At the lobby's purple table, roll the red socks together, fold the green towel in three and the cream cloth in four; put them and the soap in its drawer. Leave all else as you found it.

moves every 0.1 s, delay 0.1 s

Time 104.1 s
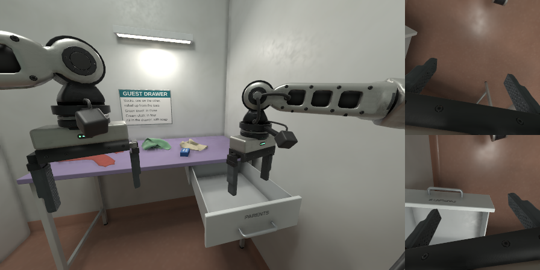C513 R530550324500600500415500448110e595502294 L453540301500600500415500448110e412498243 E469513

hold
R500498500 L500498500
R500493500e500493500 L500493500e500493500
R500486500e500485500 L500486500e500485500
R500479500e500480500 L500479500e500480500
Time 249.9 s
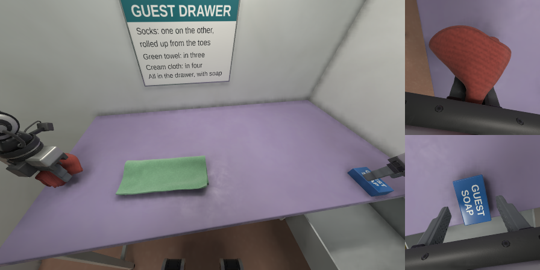C543 R635593303498598521599500512074e629529220 L391591302500600500600500494017e369528234 E500543

R500515502 L500469501
R500519501 L500468500
R500519500 L500469500
R500512499 L500481500
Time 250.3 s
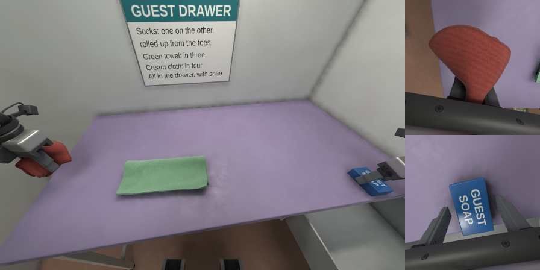C543 R635600303498598521599500512074e629529223 L391577302500600500600500494017e369528233 E500543

L500494500
R500500500
R500500500500500500460
R501500500500500500460
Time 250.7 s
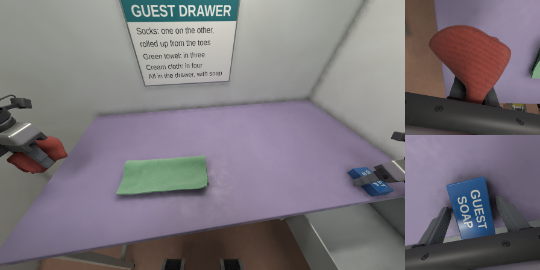C543 R635601303498598521599500512069e629529223 L391576302500600500600500494017e369527234 E500543

R500500500500500500460 L500500500
R500500500500500500490
R500500500500500500490
R500500500500500500490
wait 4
R493483499e498503493 L512499503
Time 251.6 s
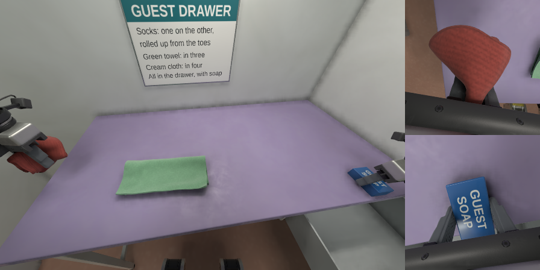C543 R635601303498598521599500512051e629529223 L391576302500600500600500494017e369527234 E500543

R487468497e498505488 L523499506
R485464496 L527498507
R484468495500499500500 L528499507
R483475495500494501500 L530499507500502500500e504492519
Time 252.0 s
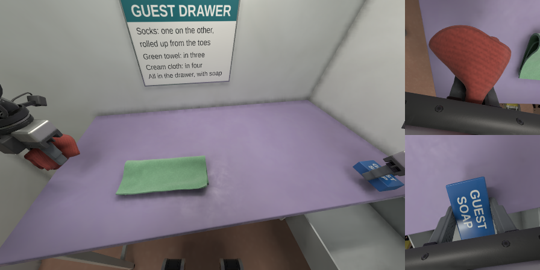C543 R629587301498598521599499513051e629530218 L403575305500600500600500494017e370526241 E500543

R482482495500489501500 L532498507500505500500e505491522
R481489495500485500500 L533498508500506500500e506491524
R480493495500484500500 L534498508500507499500e509491527
R480495494500483500500 L535498508500508499500
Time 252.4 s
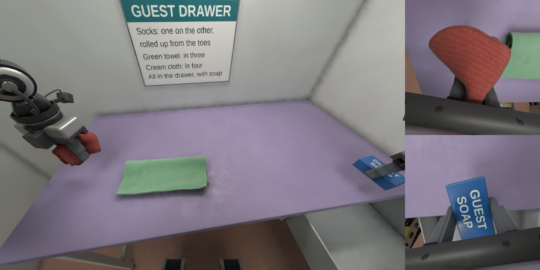C543 R620581299493598520594500533051e628530216 L417574308500600500599500486017e373522252 E500543

R480496494500483500500 L535498508500508500500
R480497494499483500500 L535498509500508500500
R480497494499483500500 L535498509500507500500
R480496495500483501500 L535498508500507499500
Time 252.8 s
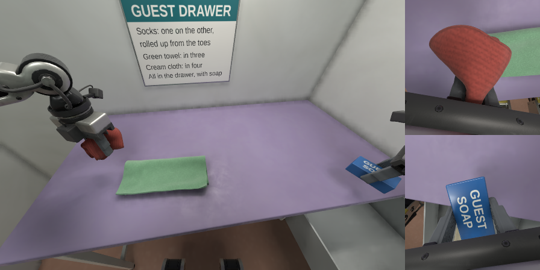C543 R611580296489598517583500556051e628530216 L433573312499600499597500475017e379518265 E500543

R480496495500484501500 L535498508500508499500
R480496494500484500500 L535498508501508500500
R480496494500483500500 L535498508501508500500e522491526
R480496494500483500500 L535498508500508500500
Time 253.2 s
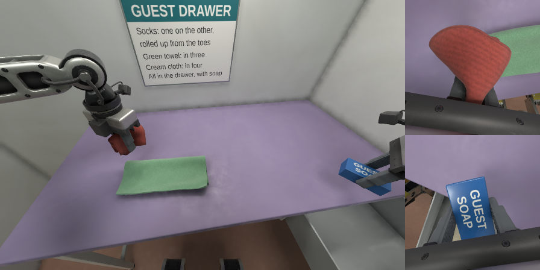C543 R602578294484598514565500576051e628530216 L449573316500600500593500464017e388515277 E500543

R482497495500485500500 L532498508500508500500
R489498497500491501500 L520499505
hold
hold
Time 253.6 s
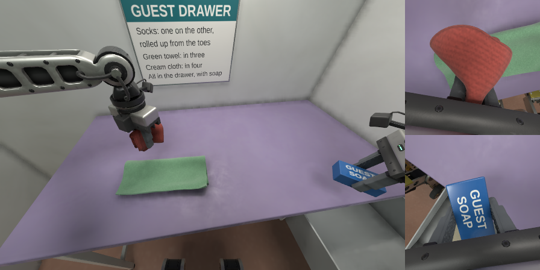C543 R597577292482598511553500585051e629530217 L458572318499600500591500458017e394514283 E500543

R500500500500500500500
R500500500
L500500500500502500500
hold
hold
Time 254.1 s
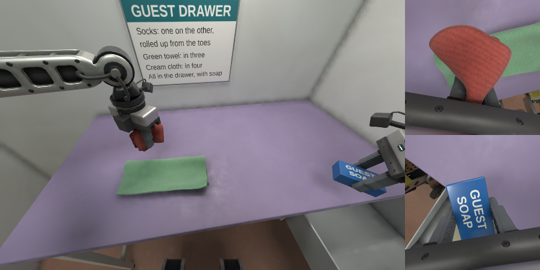C543 R597577292482598511553500585051e629530218 L458572318500600500591500458017e394514283 E500543

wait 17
B500500499
B500500497
B500500495
B500500493
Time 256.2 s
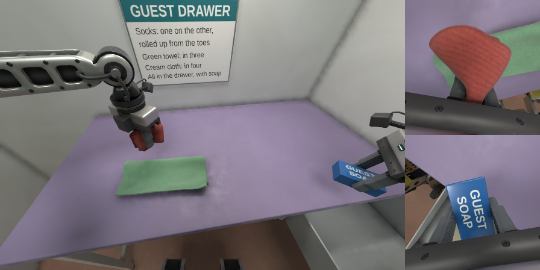C543 R597577292482598511553500585051e629530218 L458572318500600500591500458017e394514283 E500543

B500500491
B500500488
B500500486
B500500486
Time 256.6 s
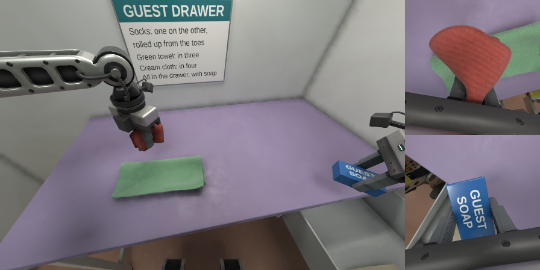C543 R597577292482598511553500585051e629530218 L458572318500600500591500458017e394514283 E500543

B500500485
B500500484
B500500483
B500500483
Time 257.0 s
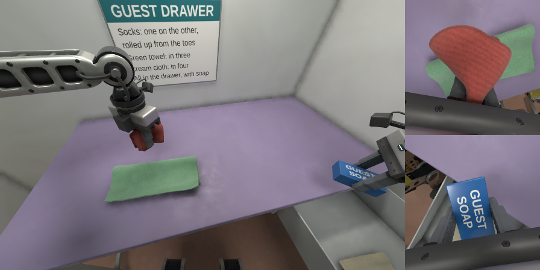C543 R597577292482598511553500585051e629530218 L458572318500600500591500458017e394514283 E500543

B500500484
B500500485
B500500486
B500500487
